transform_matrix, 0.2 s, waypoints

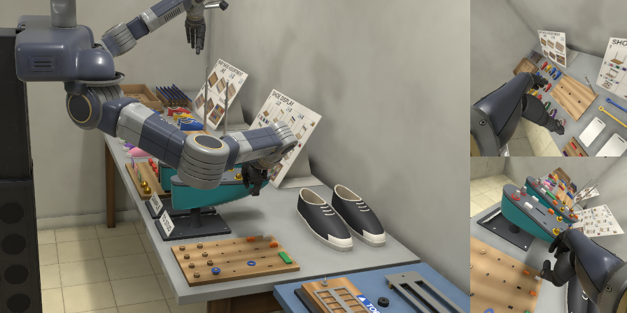R 497 -135 149, -1 9 -100, 0 100 9, 9, tips 18 30 106, 18 64 108, 6 43 74, -10 40 66, -22 39 59. L 539 558 429, -1 0 -100, -34 -94 0, 96, tips 15 12 123, 21 -106 124, 4 -106 125, -13 -107 122, -28 -104 102. Base. Camera -43 -1451 753, 33 88 -33, 94 -33 6
right matrix: -1.000 -0.003 -0.007 0.497 -0.004 0.996 0.087 -0.135 0.006 0.087 -0.996 0.149; gripper: 0.009; thumb: 0.018 0.030 0.106; index: 0.018 0.064 0.108; middle: 0.006 0.043 0.074; ring: -0.010 0.040 0.066; little: -0.022 0.039 0.059
left matrix: 0.939 -0.345 -0.005 0.539 -0.345 -0.939 -0.003 0.558 -0.004 0.004 -1.000 0.429; gripper: 0.096; thumb: 0.015 0.012 0.123; index: 0.021 -0.106 0.124; middle: 0.004 -0.106 0.125; ring: -0.013 -0.107 0.122; little: -0.028 -0.104 0.102
base: 0.000 0.000 0.000

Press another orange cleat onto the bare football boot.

right matrix: -1.000 -0.009 -0.002 0.505 -0.009 0.997 0.071 -0.141 0.001 0.071 -0.997 0.095; thumb: 0.018 0.029 0.107; index: 0.017 0.064 0.108; middle: 0.007 0.044 0.074; ring: -0.010 0.041 0.066; little: -0.021 0.039 0.060
left matrix: 0.938 -0.346 -0.005 0.539 -0.346 -0.938 -0.004 0.558 -0.003 0.005 -1.000 0.429
